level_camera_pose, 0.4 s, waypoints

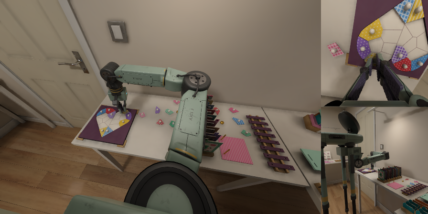R -228 493 429, -5 100 -1, -99 -5 -10, 9. Base. Head 10 48. Camera 538, 0 74 67, 100 0 0
R443623357495600499401495490009 B500500500 E500500

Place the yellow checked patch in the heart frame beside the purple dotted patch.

R443625358495600499401495489006
